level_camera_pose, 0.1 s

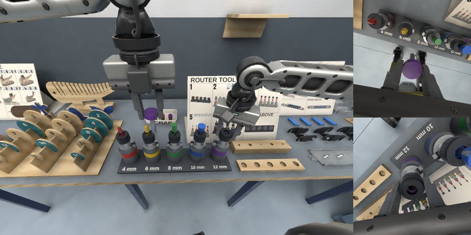R 169 310 267, 0 100 0, -89 0 45, 41. L -60 175 214, 0 100 0, 100 0 7, 33. Base. Camera 462, 0 66 75, 100 0 0
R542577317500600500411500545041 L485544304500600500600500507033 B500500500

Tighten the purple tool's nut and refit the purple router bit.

R542577317500600501442500582031 L485544304500600500600500507023
